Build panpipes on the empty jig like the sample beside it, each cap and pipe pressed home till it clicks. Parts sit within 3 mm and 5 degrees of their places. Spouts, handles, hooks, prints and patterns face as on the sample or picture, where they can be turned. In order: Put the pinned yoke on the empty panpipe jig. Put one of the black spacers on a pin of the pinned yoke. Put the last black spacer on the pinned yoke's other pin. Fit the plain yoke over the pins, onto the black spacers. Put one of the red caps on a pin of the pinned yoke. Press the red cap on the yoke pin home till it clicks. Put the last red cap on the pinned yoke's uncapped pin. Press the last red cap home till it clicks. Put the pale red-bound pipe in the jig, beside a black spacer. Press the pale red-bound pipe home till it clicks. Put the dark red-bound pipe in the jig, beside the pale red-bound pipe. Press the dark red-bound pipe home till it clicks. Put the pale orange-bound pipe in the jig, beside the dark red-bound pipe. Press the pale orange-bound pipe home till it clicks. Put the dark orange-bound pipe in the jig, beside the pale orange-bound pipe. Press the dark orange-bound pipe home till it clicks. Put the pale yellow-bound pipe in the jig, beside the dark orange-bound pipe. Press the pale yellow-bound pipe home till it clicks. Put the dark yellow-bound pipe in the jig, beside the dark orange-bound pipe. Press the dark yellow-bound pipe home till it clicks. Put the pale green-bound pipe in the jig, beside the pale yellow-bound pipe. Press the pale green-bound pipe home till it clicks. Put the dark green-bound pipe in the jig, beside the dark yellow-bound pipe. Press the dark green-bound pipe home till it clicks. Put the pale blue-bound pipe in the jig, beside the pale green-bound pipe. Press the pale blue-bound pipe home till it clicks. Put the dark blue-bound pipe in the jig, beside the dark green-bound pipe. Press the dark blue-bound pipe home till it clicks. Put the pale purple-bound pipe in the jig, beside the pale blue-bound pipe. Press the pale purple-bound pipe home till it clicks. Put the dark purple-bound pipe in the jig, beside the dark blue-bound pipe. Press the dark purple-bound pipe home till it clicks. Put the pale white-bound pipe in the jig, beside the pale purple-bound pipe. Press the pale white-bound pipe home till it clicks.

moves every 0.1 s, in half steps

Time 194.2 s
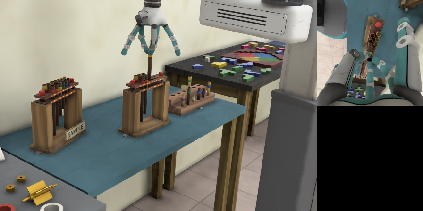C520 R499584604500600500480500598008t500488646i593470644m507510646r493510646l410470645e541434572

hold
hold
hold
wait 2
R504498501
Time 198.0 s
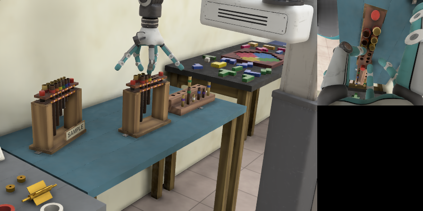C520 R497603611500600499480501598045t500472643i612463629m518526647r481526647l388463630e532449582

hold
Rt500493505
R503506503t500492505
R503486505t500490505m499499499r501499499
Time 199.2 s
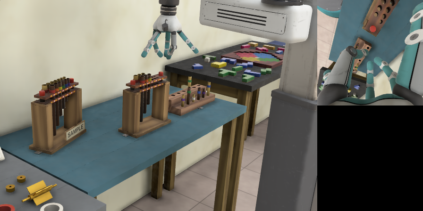C520 R514596640499600500448500585022t500480646i612463629m511515646r489515646l388463630e546447593

R558532587502470500500t500502500i501500500m500499500r500499500l500500499
R558534587502470500500t500503499i499500501m499498499r502497499l500501500
R556532587502470498500t500498502i501500499m502502502r499502502l498500498
R556532587500468498500i501500498m501502501r499501501
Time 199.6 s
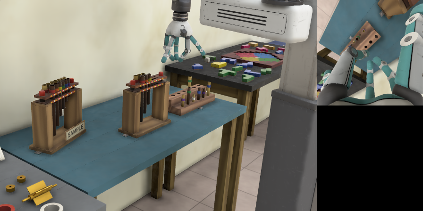C520 R525602657500600500432500573017t500483645i611464631m510513646r490513646l388464630e552457604

R556532587500468500500i503499497
R556534587502470500500
R553540582502472500500i502499498
R547550572502474500500i503499497
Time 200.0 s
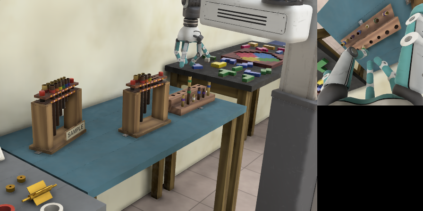C520 R538612679499600499415500553020t500481647i611464631m511515646r489514647l387464629e560470614

R534554551502482498500
R517550524502490498500
R505532507
R502512500
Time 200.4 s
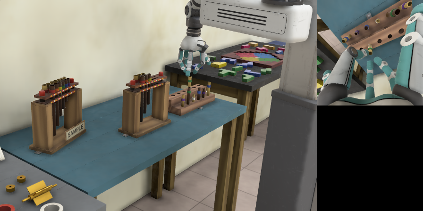C520 R542621684500600500412500547021t500481647i611464631m511515646r489514647l387464629e562482619

R500500498
hold
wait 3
R498498498
hold
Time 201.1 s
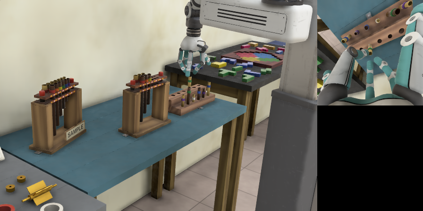C520 R542621684500600500412500547021t500481647i611464631m511515646r489514647l387464629e562482619

hold
R500500498
R503512497
R505524497
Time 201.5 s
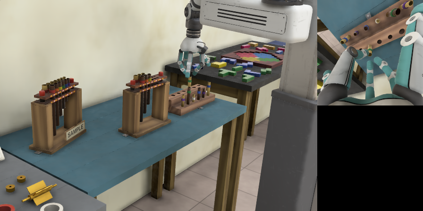C520 R541623684500600500412500547021t500481647i611464631m511515646r489514647l387464629e562483619

R504528499
R502524498t500502500i502500498m499499500r501499500
R500514498t500505500m497496500r503496500
Rt500505500
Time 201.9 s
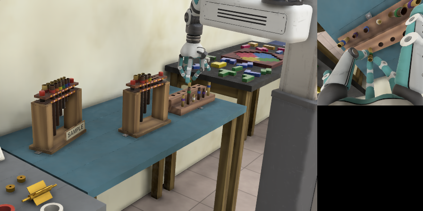C520 R542628684500600500412500547018t500483647i611464631m510514647r490513647l387464629e562488620

Rt500506500i502499498m497496500r503496500
Rt500505500m497496500r503496500
Rt500504498i502499498m498497498r502497498l501500501
Rt500508494i499500501m495493495r505493495l505501504
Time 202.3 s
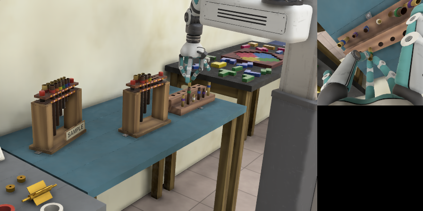C520 R542628684500600500412500547010t500487648i611464631m508511647r492510648l387464629e562488620

R500500498t500512491i495501504m493490492r508490492l506502505
Ri493502506m494491493r507491493l506502505
R500496498t500513492i493502506m493491493r508491493l506502505
R502478498i494502505l506502505
